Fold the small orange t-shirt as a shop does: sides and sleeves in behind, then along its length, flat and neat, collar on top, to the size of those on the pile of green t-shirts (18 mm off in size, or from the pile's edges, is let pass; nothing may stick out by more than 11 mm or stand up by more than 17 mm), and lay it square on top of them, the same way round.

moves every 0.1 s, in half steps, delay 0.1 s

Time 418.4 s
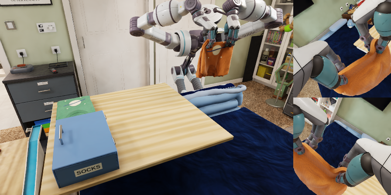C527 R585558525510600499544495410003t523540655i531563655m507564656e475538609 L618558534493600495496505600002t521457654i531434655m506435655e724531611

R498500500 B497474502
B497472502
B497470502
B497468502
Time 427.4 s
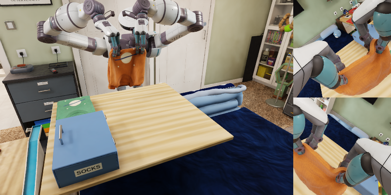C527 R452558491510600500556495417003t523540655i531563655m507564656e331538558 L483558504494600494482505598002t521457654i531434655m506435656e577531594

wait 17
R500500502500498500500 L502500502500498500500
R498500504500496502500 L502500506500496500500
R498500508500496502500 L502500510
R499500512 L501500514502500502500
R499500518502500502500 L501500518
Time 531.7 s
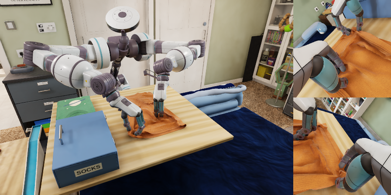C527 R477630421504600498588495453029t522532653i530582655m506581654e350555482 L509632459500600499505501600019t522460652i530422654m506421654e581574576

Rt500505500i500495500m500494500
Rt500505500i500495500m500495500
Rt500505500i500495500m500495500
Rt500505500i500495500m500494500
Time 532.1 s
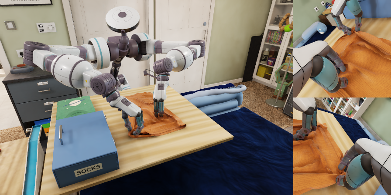C527 R477630421504600498588495453016t522538654i530575655m506574655e350555482 L509632459500600499505501600019t522460653i530422654m506421654e581574576

Rt500506500i500494500m500494500
Rt499506500i500494500m500494500
Rt499506500i500494500m500494500
Rt500506500i500494500m500494500
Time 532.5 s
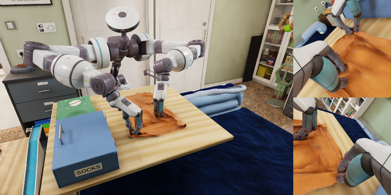C527 R477630421504600498588495453003t522544654i530569655m506567655e350555482 L509632459500600499505501600019t522460653i530422654m506421654e581574576

Rt500507499i500494499m500495499
Rt500507499i500495499
Rt500508498i500495498m500496498
Rt502518494i499489496m501493496
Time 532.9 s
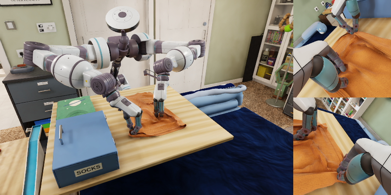C527 R477630421504600498588495453000t521548654i530563655m506563656e350555482 L509632459500600499505501600019t522460653i530422654m506421654e581574576

Rt503528489i499483493m501489495
Rt504531487i499481492m501488494
hold
Rt504531487
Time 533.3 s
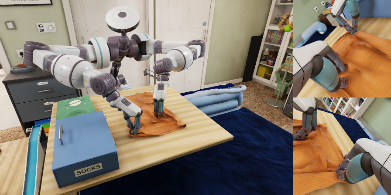C527 R477630421504600498588495453000t521549654i530560654m505562655e350555482 L509632459500600499505501600019t522460653i530422654m506421654e581574576

Ri500482492
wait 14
R500502498
hold
R502502498
R502502498
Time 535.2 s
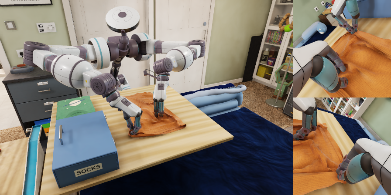C527 R477631420504600498588495453000t520549654i530560654m504562655e350555482 L509632459500600499505501600019t522460653i530422654m506421654e581574576

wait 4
Rt504525490i498487494m502491495
Rt503519493i499491496m502493496
Rt502515495i500492497m502494497
Rt502512497i501493498m501495498
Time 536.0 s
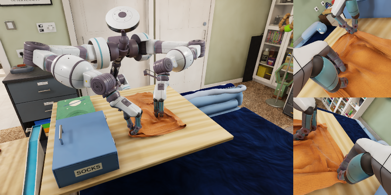C527 R477631420504600498588495453000t521549654i529561654m505563655e351555482 L509632459500600499505501600019t522460653i530422654m506421654e581574576

R498500496500502498500t501510497i500495498
R496498494t501509498m500495498
R494494492498504498500t501508498i500497499m500496498
R492492490t501508498
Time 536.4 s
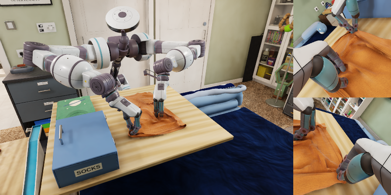C527 R476630420505600498588494452000t521548655i530560654m505562656e350555482 L509632459500600499505501600019t522460653i530422654m506421654e581574576

R491492488498504498500t501508498i499499500
R489496485500504498500t501507498m501497498
R487498483500504498500
R487500483498504498500t501506498
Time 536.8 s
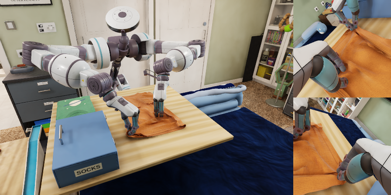C527 R474628417507600497586492450000t521549654i530562655m505563656e348555483 L509632459500600499505501600019t522460653i530422654m506421654e581574576

R487500481i500497499
R487500481498504500500
R487500481498504498500
R487500481
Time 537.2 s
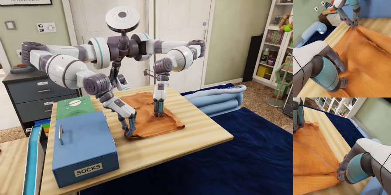C527 R471628413507600495585491448000t521548654i530562655m506563656e347556484 L509632459500600499505501600019t522460653i530422654m506421654e581574576

R485502481500502498500
R487502483500504500500
R491502486
R494500490498502500500
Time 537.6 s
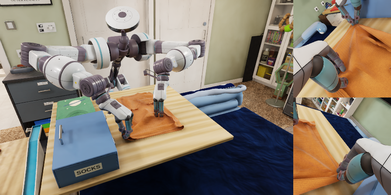C527 R469628410509599495583490446000t521548654i530562655m506563656e345557484 L509632459500600499505501600019t522461653i530422654m506421654e581574576

R496502494
Re496510500
hold
hold
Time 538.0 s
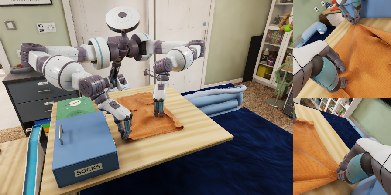C527 R468628409509599494583489445000t521549654i530562655m506563656e345557484 L509632459500600499506501600019t522460653i530422654m506421654e581574576

hold
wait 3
R500502496
R500502492500502498500
R503502488500506498500
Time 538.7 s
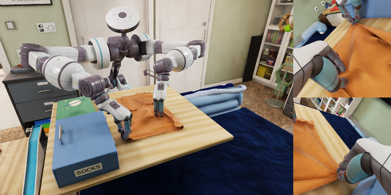C527 R468628409509599494583489445000t521549654i530562655m506563656e345558484 L509632459500600499506501600019t522461653i530422654m506421654e581574576

R501502486498508498500
R503502484498508498500
R503502484498508496500
R503502482498510498500
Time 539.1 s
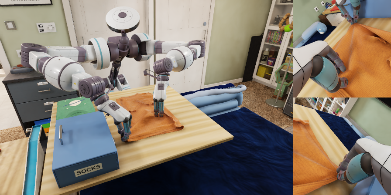C527 R468628406510599493580487441000t521549654i530562655m506563656e345557484 L509632459500600499506501600019t522461653i530422654m506421654e581574576

R501504482498510498500
R501504482496508498500
R501504484496508498500
R501502484498508498500
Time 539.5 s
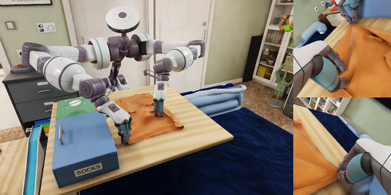C527 R469629403512599490576485436000t522549654i530562655m506563656e347557484 L509632459500600499506501600019t522461653i530421654m506420654e581574576

R501502484498508498500
R501502486498506498500
R501502488498506498500
Rm500497499
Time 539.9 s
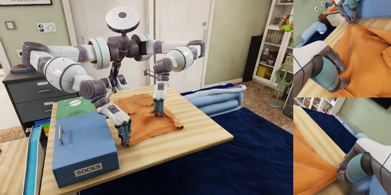C527 R469629400513599489572483433000t522549654i530562655m506563656e348556483 L509632459500600499506501600020t522461653i530421654m506420654e581574576

hold
hold
hold
R500504498t499504499i500499500m500499499
R500508500500504502500t499495500i500512503m500508500
